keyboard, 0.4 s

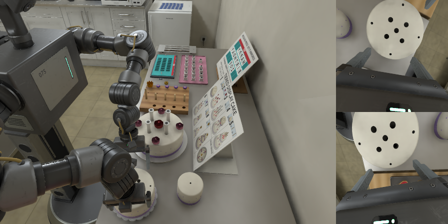R -124 668 296, -1 99 12, 100 0 8, 110. L -137 672 444, 3 92 -39, -100 0 -8, 110. Base. Camera 1579, 0 66 75, 100 0 0

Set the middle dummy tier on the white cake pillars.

R> f32 w1 L> d1 f32 w1
